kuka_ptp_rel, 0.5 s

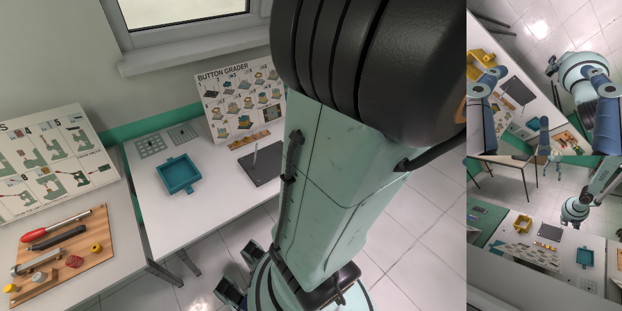R joints 113 -7 104 10 87 153, -103 -312 371, 0 0 -100, -4 100 0, 128, tips 0 -72 147, 62 36 147, -62 36 147. Torso joints 186. Base. Camera 26 151 631, 41 -50 -77, -77 -63 0

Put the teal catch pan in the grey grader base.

PTP_REL {A1 -18.15, A2 0.32, A3 -0.40, A4 -0.10, A5 -1.39, A6 -2.39}
GRIP(94.4)
SET_thumb({thumb_x 0.0, thumb_y 10.3, thumb_z -0.3})
SET_index({index_x -17.0, index_y -9.0, index_z -0.3})
SET_middle({middle_x 17.1, middle_y -9.0, middle_z -0.3})
